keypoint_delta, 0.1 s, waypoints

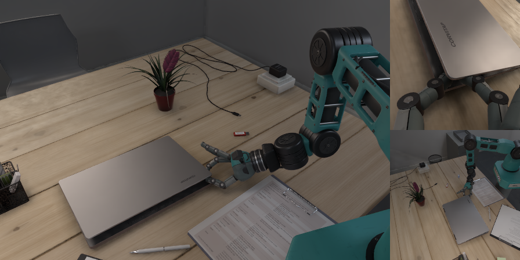R 46 648 609, -91 42 2, -18 -43 88, 7, tips 0 -11 121, 19 84 110, 0 11 123, -19 84 110. Camera 676, 1 63 78, 100 -1 0

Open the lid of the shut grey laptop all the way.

R499498499502505496497496501t500496501i500502498m500501500r500502498
